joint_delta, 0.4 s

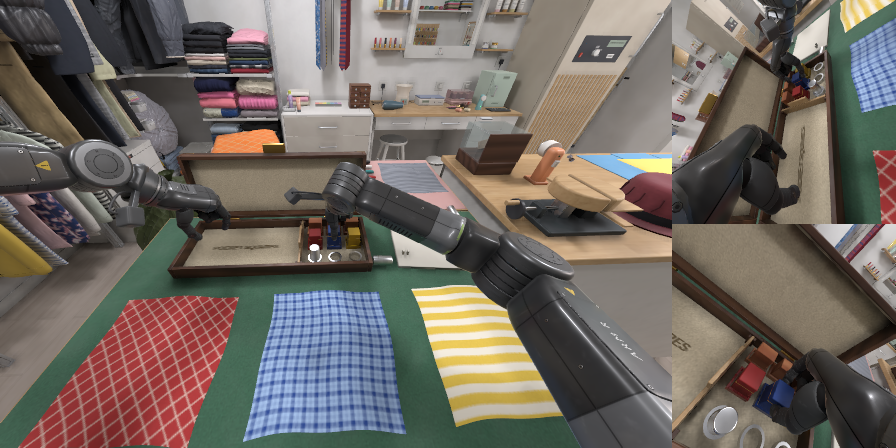R joints 89 16 -72 83 45 -84 60, 631 -24 864, 0 0 -100, 100 2 0, 16, tips 15 25 124, 15 67 126, 7 45 62, -10 43 56, -22 42 51. L joints -30 136 29 96 -39 32 136, 569 259 927, 15 10 -98, -57 82 -1, 26, tips 15 -19 124, 15 -75 125, 6 -43 74, -10 -40 66, -21 -39 59. Torso joints 179. Base. Head -3 30. Camera 170 -3 1270, 77 -4 -64, -5 -100 1

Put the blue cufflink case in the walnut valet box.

R492500497500493506502485t501512496i502486496m500499501r500499500l501500500 L500500500500500500500499t500500500i500500500m500500500r500499500l500500500 B500500500
